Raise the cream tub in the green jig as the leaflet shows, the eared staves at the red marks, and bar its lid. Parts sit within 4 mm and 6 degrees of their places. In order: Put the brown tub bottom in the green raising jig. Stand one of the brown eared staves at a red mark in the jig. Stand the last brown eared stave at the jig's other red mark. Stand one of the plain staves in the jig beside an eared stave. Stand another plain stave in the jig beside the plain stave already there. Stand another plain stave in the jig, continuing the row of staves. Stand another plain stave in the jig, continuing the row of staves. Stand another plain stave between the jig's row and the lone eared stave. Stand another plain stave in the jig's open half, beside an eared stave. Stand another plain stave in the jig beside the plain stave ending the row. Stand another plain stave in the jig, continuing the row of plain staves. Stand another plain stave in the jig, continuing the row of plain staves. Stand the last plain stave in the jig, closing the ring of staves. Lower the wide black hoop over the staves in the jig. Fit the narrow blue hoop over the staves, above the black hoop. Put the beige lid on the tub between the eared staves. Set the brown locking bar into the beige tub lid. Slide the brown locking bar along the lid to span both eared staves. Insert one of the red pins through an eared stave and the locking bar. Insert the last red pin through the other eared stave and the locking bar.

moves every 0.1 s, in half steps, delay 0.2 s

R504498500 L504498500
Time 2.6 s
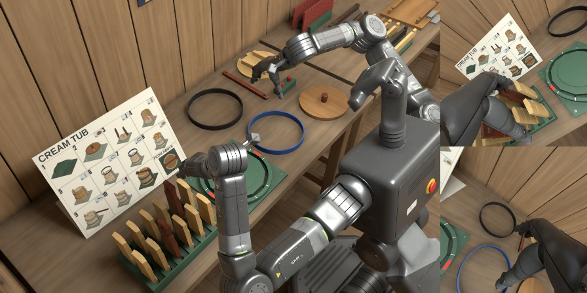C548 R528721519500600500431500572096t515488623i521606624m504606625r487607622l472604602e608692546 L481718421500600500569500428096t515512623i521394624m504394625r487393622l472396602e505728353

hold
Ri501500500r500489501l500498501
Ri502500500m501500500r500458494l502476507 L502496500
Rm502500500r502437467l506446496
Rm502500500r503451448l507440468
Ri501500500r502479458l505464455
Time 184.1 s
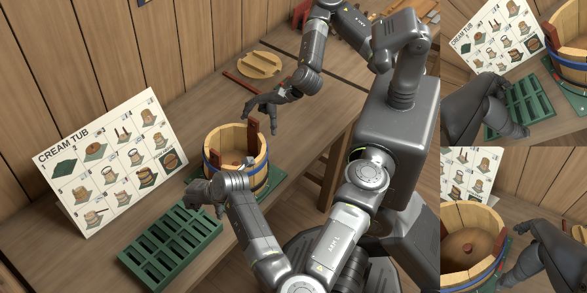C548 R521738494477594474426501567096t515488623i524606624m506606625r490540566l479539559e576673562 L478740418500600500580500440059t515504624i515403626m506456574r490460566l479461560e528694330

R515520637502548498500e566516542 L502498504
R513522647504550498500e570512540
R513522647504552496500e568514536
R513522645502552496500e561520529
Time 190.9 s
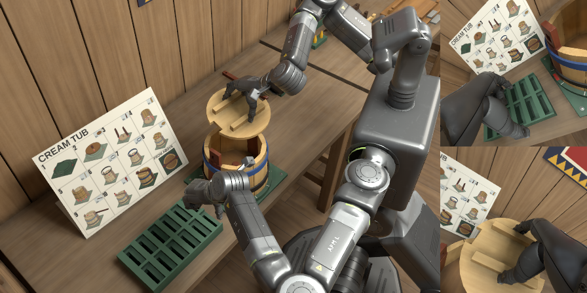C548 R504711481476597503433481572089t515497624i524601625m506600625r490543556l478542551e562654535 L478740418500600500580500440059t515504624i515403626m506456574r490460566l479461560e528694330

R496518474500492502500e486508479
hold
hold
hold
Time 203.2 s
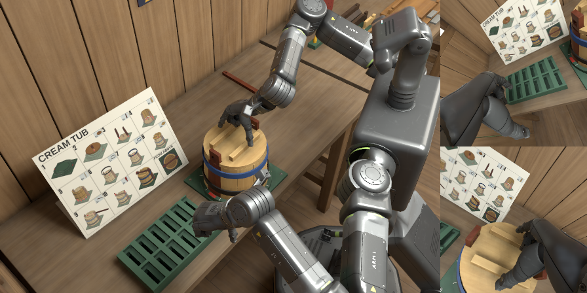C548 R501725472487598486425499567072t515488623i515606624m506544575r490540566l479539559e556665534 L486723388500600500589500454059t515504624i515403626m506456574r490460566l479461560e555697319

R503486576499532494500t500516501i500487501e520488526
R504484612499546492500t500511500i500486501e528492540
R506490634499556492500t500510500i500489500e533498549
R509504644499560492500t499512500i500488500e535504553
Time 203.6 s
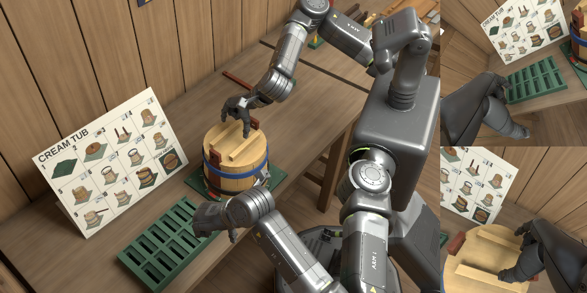C548 R501723481487598488435501576050t516503625i515594626m506543574r490540566l479539559e558664537 L486723388500600500589500454059t515504624i515403626m506456574r490460566l479461560e555697319

R513518643497560492500t500513500i500489500e535512553
R517534641497558492500t500510500i500489500
R519542637497554492500t500498500i500498500
R522550635497552492500t500506499i501491499m500500498r500500499l500500499
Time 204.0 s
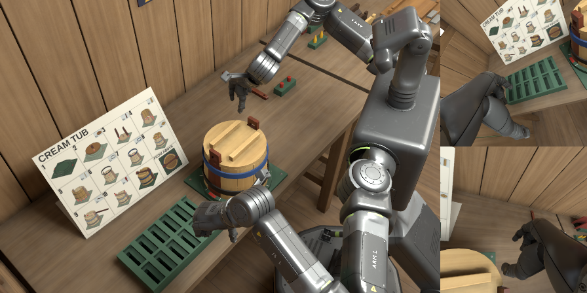C548 R503725508488599491469505595029t515517625i515579626m506543574r490540566l479539559e565665547 L486723388500600500589500454059t515504624i515403626m506456574r490460566l479461560e555697319

R524556634495552492500t500501500i500496500m500501500r499500500l500499500e537536549
R526560634495552494500t500504500i500496500m500500501r500500501e538532545
R526562632495550494500t500507499i500493499m500500501r500500499l501500500
R526560630496550496500t501517496i502483496m500500497r500500497l501501498
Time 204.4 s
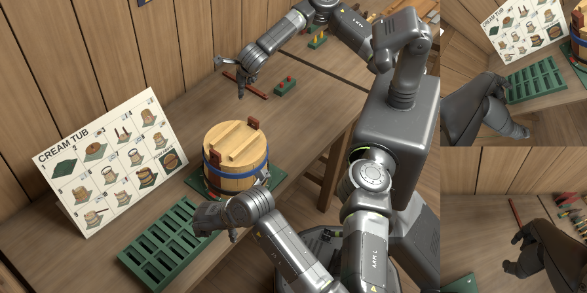C548 R507735533490599492504509600022t515521625i516572625m506544574r490540566l479539559e572672558 L486723388500600500589500454059t515504624i515403626m506456574r490460566l479461560e555697319

R526562628494550497500t500499500i500501500m500500499r501500500l500501500
R526564630494550497500t500494501m500500501r500500501l500500501
R526566630492550497500i498510502e520540520
R526568628492548499500e513540515
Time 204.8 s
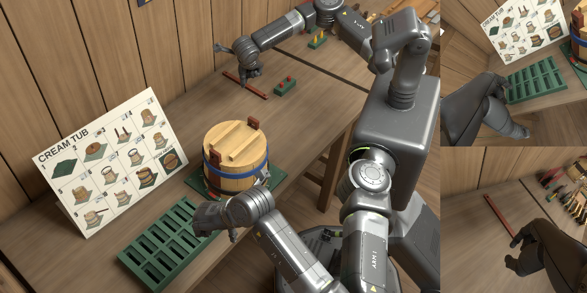C548 R512747558490599491537512592011t516528623i516565624m506544573r490540565l479539559e579679565 L486723388500600500589500454059t515504624i515403626m506456574r490460566l479461560e555697319

R525568618492546499500e509544509
R523572596494536499500e500546504
R516564567496524500500
R507540533498512500500
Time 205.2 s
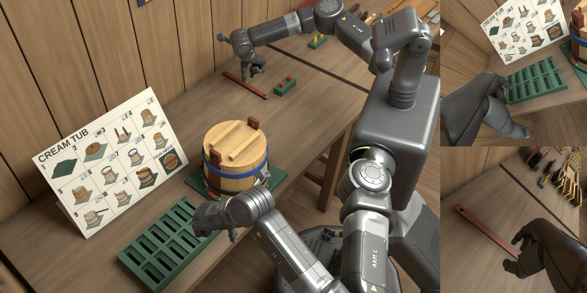C548 R517760582489599488564516575020t515523624i515571626m506544574r490540566l479539559e582688568 L486723388500600500589500454059t515504624i515403626m506456574r490460566l479461560e555697319

R503516512
hold
hold
R502502500
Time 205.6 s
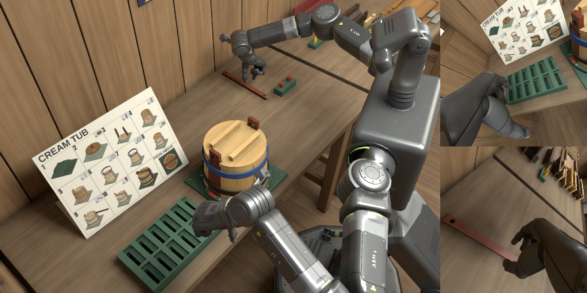C548 R518768588488598487570517570020t515523624i515571626m506544574r490540566l479539559e581693568 L486723388500600500589500454059t515504624i515403626m506456574r490460566l479461560e555697319

R502518500500500502500
R504534498
R502546498
R502542500t500503500i500497500
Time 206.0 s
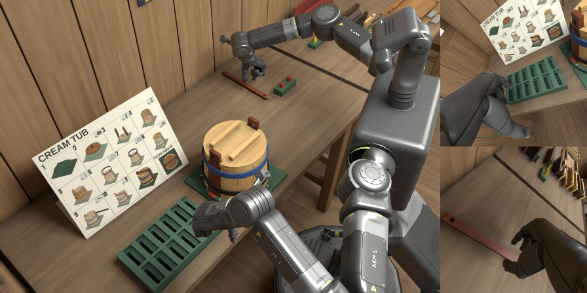C548 R518770587488598488569518570020t515523624i515571626m506544574r490540566l479539559e581694568 L486723388500600500589500454059t515504624i515403626m506456574r490460566l479461560e555697319

R500528500t500505500i500494500
Rt500505500
Rt499504500i500494500
Rt499504500i500494500
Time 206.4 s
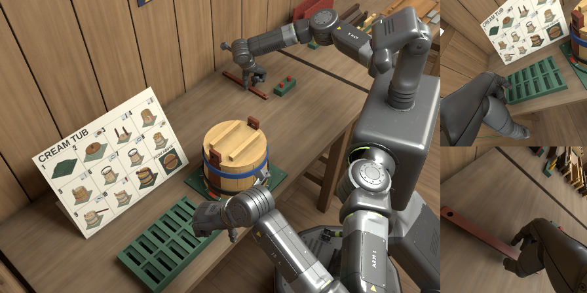C548 R518776587487598488569518570015t515526624i515568626m506544574r490540566l479539559e580698568 L486723388500600500589500454059t515504624i515403626m506456574r490460566l479461560e555697319

Rt500504500i501494500
Rt500504500i501494500
Rt500499500i500498500
Rt501505498i501493497m500500499l500500499
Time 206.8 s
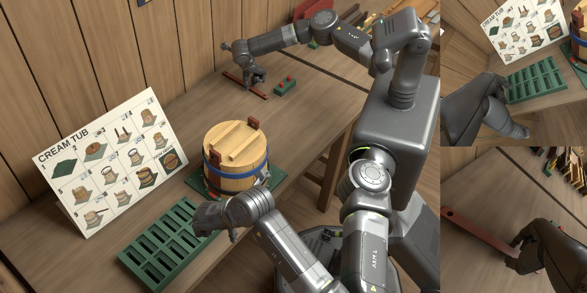C548 R518777587487598488569518570007t515530624i515562626m506544574r490540566l479539559e580698568 L486723388500600500589500454059t515504624i515403626m506456574r490460566l479461560e555697319

Rt501512496i502488495m500500497r500500497l500500497
R502496502t502517495i503485494
R502474502i502486495m500500497r500500497l501500497
R504450498500498500500m500500497r500500497l501501498
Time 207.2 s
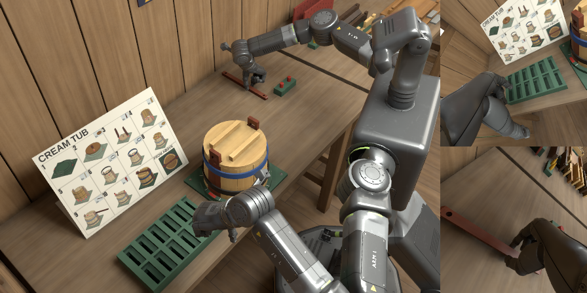C548 R518777587487598488569518570006t515531624i516559625m506544572r490540564l479539558e580698568 L486723388500600500589500454059t515504624i515403626m506456574r490460566l479461560e555697319

R510428479500484500500m500500497l501501498e528452516
R522420458500468500500m500500497r500500497l500500498
R534424435500450500500
R541434422500438500500t501515495m500500497r500501497l500500498
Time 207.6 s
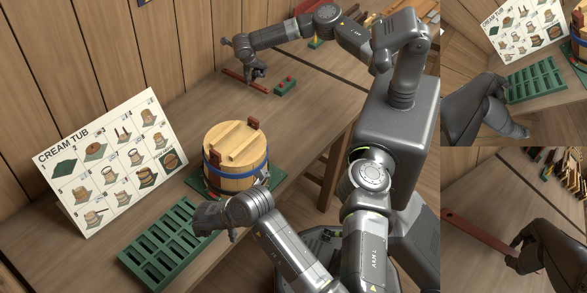C548 R519767585488598487565518574005t515531624i516559625m506544569r490540561l479540555e582694569 L486723389500600500589500454059t515504624i515403626m506456574r490460566l479461560e555697319

R544442414500432500500
R544444412500432500500m500500497r500501498l500501498e556462517
R544446412500432500500e547466512
R542448412500432498500t502514496m500501498r500501499l500501499e543472508
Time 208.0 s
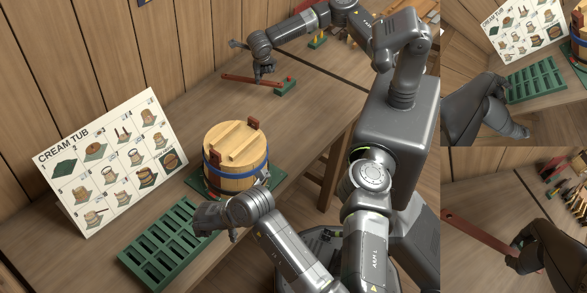C548 R527755569494599484530517594005t515532624i516560625m507544566r490541558l479540552e594685574 L486723388500600500589500454059t515504624i515403626m506456574r490460566l479461560e555697319

R542448412500430498500e541474506
R542450410498430498500e537478505
R542450410498430498500m500500499r499501499e534474503
R540450408498432500500
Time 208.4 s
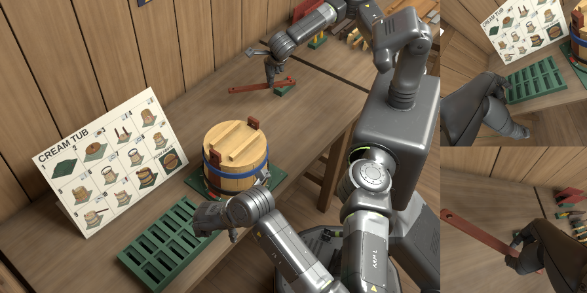C548 R535745552502599484486516598006t515532624i516560625m507545564r490542557l478541551e603679576 L486723388500600500589500454059t515504624i515403626m506456574r490460566l479461560e555697319

R540450406500432500500
R535452404500434500500
R520462412500446498500
R503474423498462498500
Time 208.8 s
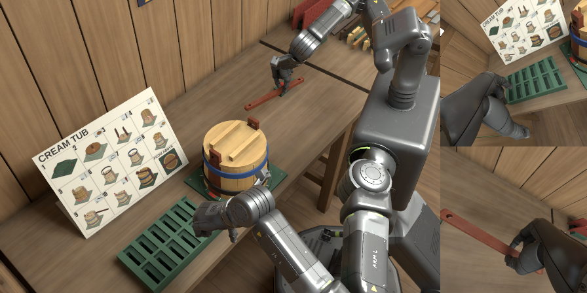C548 R543735534509599487444516581006t515532624i516560625m507545563r490542556l478541551e609674576 L486723388500600500589500454059t515504624i515403626m506456574r490460566l479461560e555697319

R496486452498480498500
hold
R498498498
R500500502498500500500
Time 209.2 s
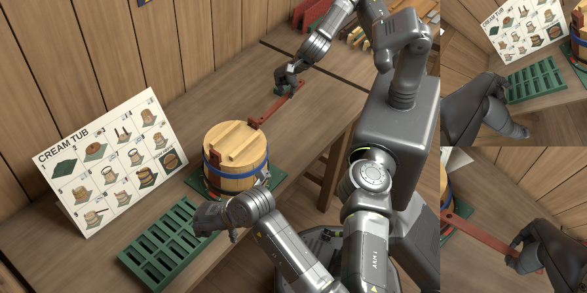C548 R545731521512599489427516566006t515532624i516560625m507545563r490542556l478541551e604670574 L486723388500600500589500454059t515504624i515403626m506456574r490460566l479461560e555697319

R500500502
R496500498496500502500
R489498493491502507500
R485498489489502509500
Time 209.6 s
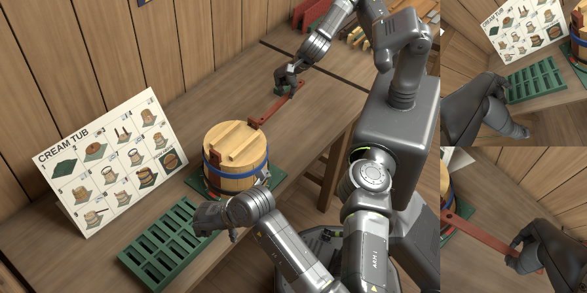C548 R545731521513599489427517566006t515532624i516560625m507545563r490542556l478541551e604670574 L486723388500600500589500454059t515504624i515403626m506456574r490460566l479461560e555697319

R487500489e496496498
R487500489496500502500
R487500489
R489500491
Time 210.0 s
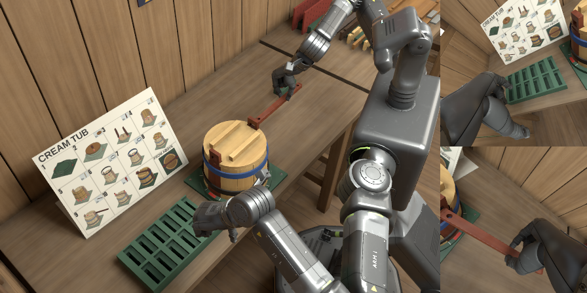C548 R542731519508598483427517566006t515532624i516560625m507545563r490542556l478541551e604671574 L486723388500600500589500454059t515504624i515403626m506456574r490460566l479461560e555697319

L500498502
R500498500
hold
hold
